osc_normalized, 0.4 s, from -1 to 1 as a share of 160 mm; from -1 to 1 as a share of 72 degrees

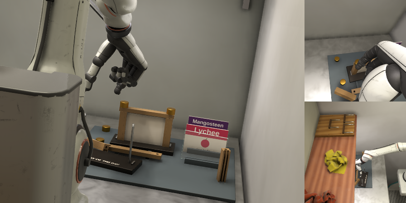R 654 44 202, 3 37 -93, 81 -55 -20, 64, tips 22 9 177, 22 129 178, 8 61 106, -15 57 94, -31 56 85. Base. Camera -702 -247 563, 96 11 -27, 14 -98 12

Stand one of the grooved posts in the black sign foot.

[0.000, 0.000, 0.000, 0.000, 0.000, 0.000, 0.41, 0.000, 0.072, 0.000, 0.000, -0.091, 0.001, 0.000, 0.000, 0.000, 0.000, 0.000, 0.000, 0.000, 0.000, 0.000, 0.000, 0.000, 0.000]
